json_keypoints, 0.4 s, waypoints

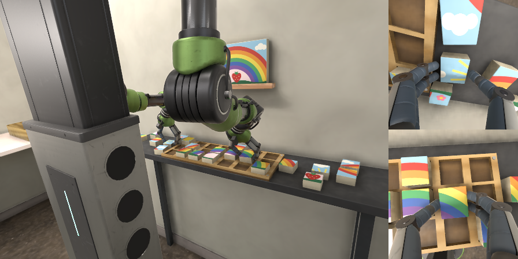R 423 -142 41, 45 -9 -89, -2 -100 9, 45, tips 0 -30 145, 12 31 147, -12 32 147. L 449 290 33, 10 1 -99, -14 99 0, 55, tips 0 37 145, 12 -35 147, -12 -35 147. Base. Camera -329 -454 408, 77 57 -29, 57 -82 -10
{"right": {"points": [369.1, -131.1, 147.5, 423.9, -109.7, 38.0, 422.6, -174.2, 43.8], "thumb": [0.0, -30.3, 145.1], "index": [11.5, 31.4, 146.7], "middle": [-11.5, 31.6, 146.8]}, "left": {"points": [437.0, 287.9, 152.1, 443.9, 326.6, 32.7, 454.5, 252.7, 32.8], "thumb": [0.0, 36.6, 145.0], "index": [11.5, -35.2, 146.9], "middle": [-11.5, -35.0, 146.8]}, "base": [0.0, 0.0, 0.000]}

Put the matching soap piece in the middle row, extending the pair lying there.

{"right": {"points": [383.1, -144.8, 146.1, 426.8, -120.2, 34.3, 426.0, -169.9, 34.1], "thumb": [0.0, -18.0, 141.6], "index": [11.5, 20.2, 144.6], "middle": [-11.5, 19.5, 144.5]}, "left": {"points": [436.9, 287.5, 147.9, 443.9, 326.4, 28.5, 454.6, 252.0, 28.6], "thumb": [0.0, 37.4, 145.1], "index": [11.5, -34.8, 146.6], "middle": [-11.5, -35.3, 146.9]}, "base": [0.1, 0.0, 0.000]}
